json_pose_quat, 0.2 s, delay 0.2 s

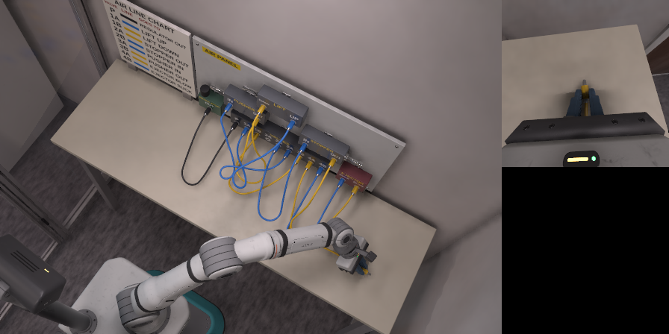R 529 -530 879, 0 -57 -83, -100 -1 0, 13. Base. Camera 12 -357 2536, 35 17 -92, 53 -85 4
{"arm": {"position": [0.529, -0.530, 0.879], "rotation": [0.208, 0.677, -0.673, 0.210], "gripper": 0.013}, "base": [0.000, 0.000, 0.000]}

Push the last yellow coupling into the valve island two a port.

{"arm": {"position": [0.530, -0.529, 0.903], "rotation": [0.208, 0.680, -0.670, 0.211], "gripper": 0.000}}
